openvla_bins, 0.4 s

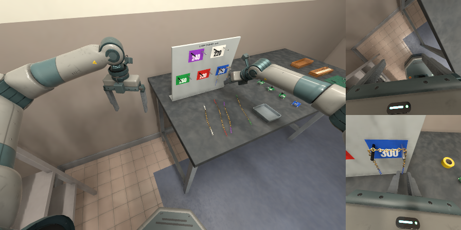R 357 -214 829, -12 -3 99, 98 -13 12, 24. L -197 -30 604, 0 68 73, 100 5 -4, 128. Base. Camera 1384, 0 -68 -73

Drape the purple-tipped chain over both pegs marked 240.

135 160 78 111 133 135 47 128 128 128 128 128 128 255 128 128 128
